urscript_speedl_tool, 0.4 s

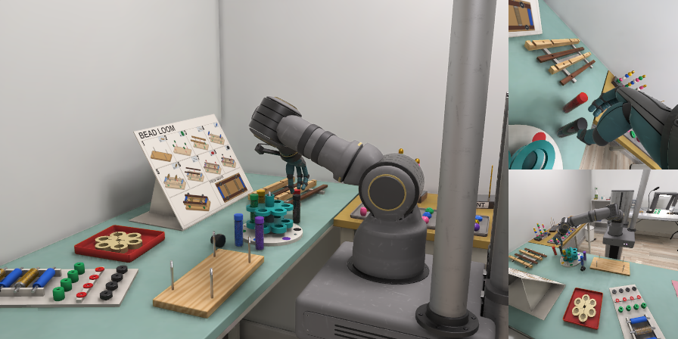R 119 392 1404, 0 100 0, 56 0 83, 35, tips 12 15 104, 17 63 105, 3 64 105. Base. Camera 501, 0 23 97, 100 1 0

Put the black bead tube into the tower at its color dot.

speedl(in_tool([0.001, -0.002, 0.016, 0.00, 0.00, 0.00]), a=5)
rq_move(144)
set_thumb([0.000, 0.000, 0.000])
set_index([0.000, 0.000, 0.000])
set_middle([0.000, 0.000, 0.000])
set_base([0.000, 0.000, 0.000])
